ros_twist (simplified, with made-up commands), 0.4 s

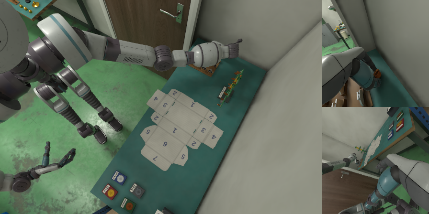R 236 -210 84, -56 83 -3, 81 53 -26, 119, tips 21 -14 152, 30 130 154, 6 130 155. L 360 1010 21, -7 30 -95, 99 17 -2, 16, tips 22 -31 153, 23 -81 155, 9 -54 85. Base. Camera 739 139 1183, -26 22 -94, 67 75 0

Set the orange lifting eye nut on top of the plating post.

right_twist: {linear: {x: 0.000, y: 0.000, z: 0.000}, angular: {x: 0.00, y: 0.00, z: 0.00}}
right_gripper: {position: 0.119}
right_thumb: {thumb_x: 0.000, thumb_y: 0.000, thumb_z: 0.000}
right_index: {index_x: 0.000, index_y: 0.000, index_z: 0.000}
right_middle: {middle_x: 0.000, middle_y: 0.000, middle_z: 0.000}
left_twist: {linear: {x: 0.000, y: 0.002, z: -0.002}, angular: {x: 0.00, y: 0.00, z: -0.02}}
left_gripper: {position: 0.028}
left_thumb: {thumb_x: -0.002, thumb_y: 0.009, thumb_z: 0.002}
left_index: {index_x: -0.001, index_y: -0.008, index_z: -0.001}
left_middle: {middle_x: 0.000, middle_y: 0.000, middle_z: 0.010}
cmd_vel: {linear: {x: 0.000, y: 0.000}, angular: {z: 0.000}}
